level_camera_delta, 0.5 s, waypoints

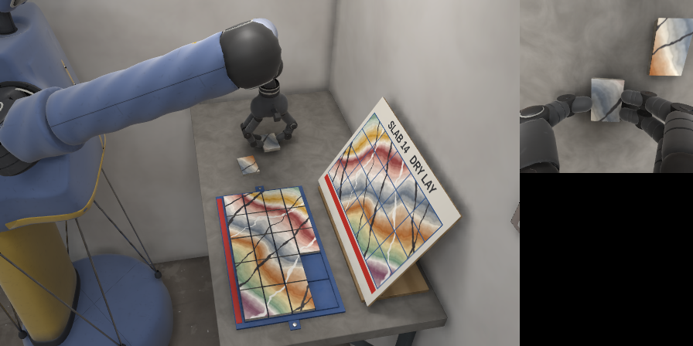R 17 955 1220, 0 100 0, -97 0 -23, 41, tips 0 -33 159, 15 31 160, -15 31 160. Base. Camera 1810, -1 66 75, 100 1 0

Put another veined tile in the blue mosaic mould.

R516464422500548501485t500509496i500494497m500494497 B500500500
